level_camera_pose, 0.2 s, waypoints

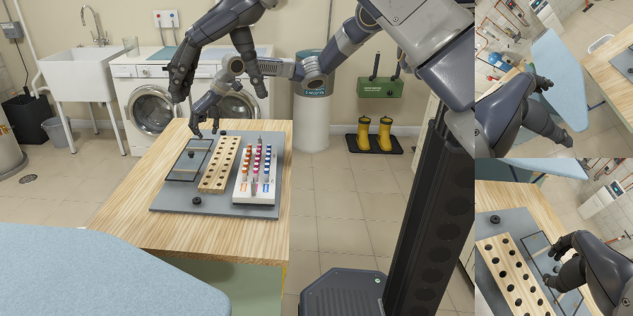R -124 470 983, 0 100 0, -94 0 -35, 33, tips 15 23 125, 24 70 125, 6 71 126, -10 40 66, -22 39 59. L -31 155 464, 0 100 0, 99 0 -15, 96, tips 15 12 123, 21 -106 124, 4 -106 125, -13 -107 122, -28 -104 102. Base. Camera 627, -2 50 86, 100 5 0
R469618496500600500406500465033t500500500i500500500m500500500r500500500l500500500 L492539366500600500599500485096t500500500i500500500m500500500r500500500l500500500 B500500500

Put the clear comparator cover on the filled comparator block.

R458618504500600500404500472033t500499500i500501500
